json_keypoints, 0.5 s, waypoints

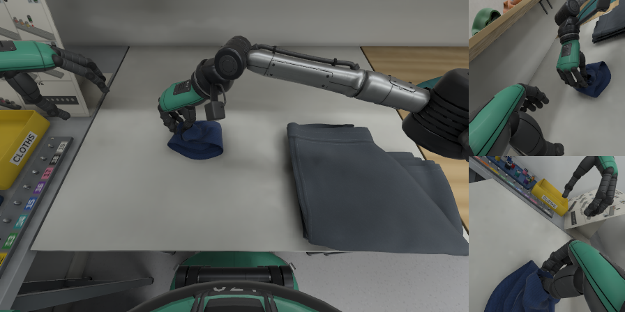R 454 131 842, 0 14 -99, 7 99 14, 1, tips 15 40 125, 21 56 126, 4 55 125, -13 54 122, -28 55 109. L 446 298 945, 13 -16 -98, -65 73 -21, 73, tips 15 -3 124, 21 -91 125, 4 -91 125, -13 -92 122, -27 -93 108. Base. Head 0 48. Camera 163 0 1209, 50 0 -86, 0 -100 0
{"right": {"points": [454.0, 114.0, 961.2, 453.6, 120.2, 840.9, 455.0, 140.8, 843.8], "thumb": [14.7, 39.7, 124.5], "index": [21.2, 56.3, 126.1], "middle": [4.0, 55.0, 125.4], "ring": [-12.6, 53.6, 121.6], "little": [-28.0, 55.3, 109.3]}, "left": {"points": [429.9, 317.0, 1062.0, 415.7, 332.3, 935.0, 476.2, 263.9, 954.2], "thumb": [14.7, -2.8, 124.3], "index": [21.4, -91.2, 125.4], "middle": [3.8, -91.2, 125.4], "ring": [-12.9, -91.7, 121.5], "little": [-27.4, -92.9, 107.9]}, "base": [0.0, 0.0, 0.000], "head": [-0.001, 0.837]}

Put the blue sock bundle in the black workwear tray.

{"right": {"points": [454.2, 120.0, 962.1, 453.4, 120.3, 841.0, 455.7, 152.7, 845.5], "thumb": [14.7, 32.1, 124.1], "index": [20.9, 61.2, 125.0], "middle": [4.1, 61.3, 125.0], "ring": [-12.6, 62.3, 121.6], "little": [-27.7, 64.0, 109.4]}, "left": {"points": [429.9, 317.0, 1061.9, 415.6, 332.4, 934.9, 476.2, 263.9, 954.2], "thumb": [14.7, -2.6, 124.3], "index": [21.3, -90.8, 125.4], "middle": [3.9, -90.7, 125.4], "ring": [-12.8, -91.1, 121.5], "little": [-27.9, -92.7, 107.6]}, "base": [0.1, 0.1, 0.000], "head": [0.000, 0.838]}
